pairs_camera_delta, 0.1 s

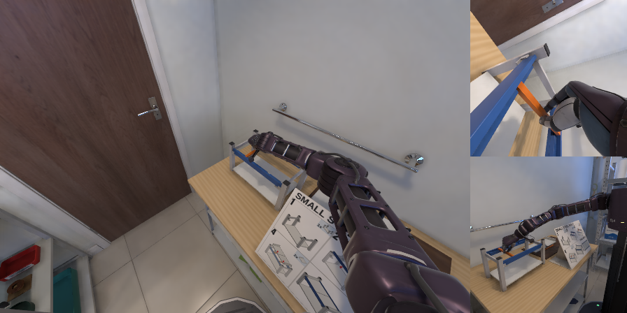R 106 -37 777, 31 40 86, -53 -68 51, 1, tips 12 30 105, 14 50 107, 6 38 54, -8 36 48, -18 34 44. Base. Camera 663, 0 -74 -67

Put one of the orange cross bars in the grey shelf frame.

position x=+0 y=+2 z=+0 grip=-1 thumb thumb_x=+2 thumb_y=+11 thumb_z=-3 index index_x=+1 index_y=-10 index_z=-3 middle middle_x=+0 middle_y=+0 middle_z=+0 ring ring_x=+0 ring_y=-1 ring_z=-1 little little_x=+1 little_y=-1 little_z=+0 | base forward=+0 left=+0 turn_left=+0.0
